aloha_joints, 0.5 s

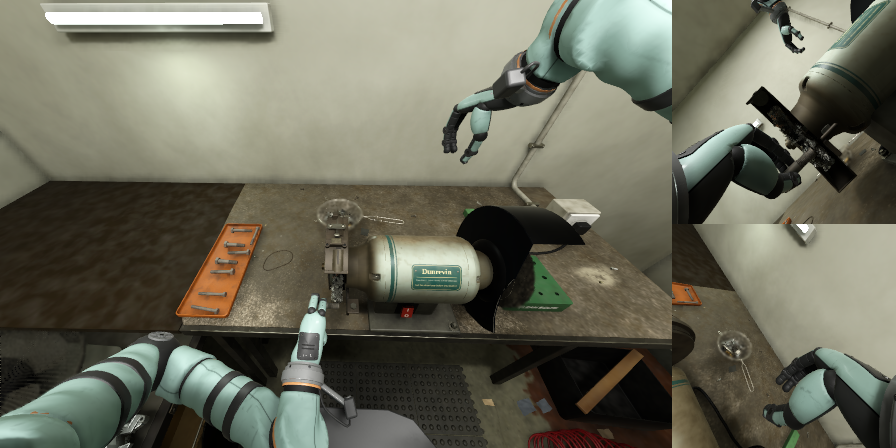R joints 90 72 -49 106 118 -102 72, 484 -199 375, 0 0 -100, 96 28 0, 28, tips 12 19 104, 18 59 105, 4 59 106. L joints 39 27 -93 134 -10 -141 134, 321 41 115, 83 -3 -56, -56 1 -83, 7, tips 13 -29 104, 17 -48 105, 4 -48 105. Torso joints 324. Base. Head 2 40. Camera 103 3 551, 73 2 -68, 3 -100 0
[0.673, 0.470, -1.622, 2.335, -0.166, -2.460, 2.331, 0.08, 0.013, -0.029, 0.104, 0.017, -0.048, 0.105, 0.004, -0.048, 0.105, 1.577, 1.255, -0.860, 1.844, 2.066, -1.788, 1.260, 0.34, 0.012, 0.019, 0.104, 0.018, 0.059, 0.105, 0.004, 0.059, 0.106, 0.324, 0.000, 0.000, 0.000, 0.031, 0.699]

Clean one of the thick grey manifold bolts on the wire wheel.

[0.682, 0.478, -1.609, 2.340, -0.158, -2.449, 2.324, 0.00, 0.015, -0.045, 0.098, 0.017, -0.038, 0.101, 0.004, -0.043, 0.102, 1.576, 1.255, -0.860, 1.844, 2.066, -1.788, 1.260, 0.34, 0.012, 0.019, 0.104, 0.018, 0.060, 0.105, 0.004, 0.059, 0.105, 0.324, 0.000, 0.000, 0.000, 0.030, 0.699]
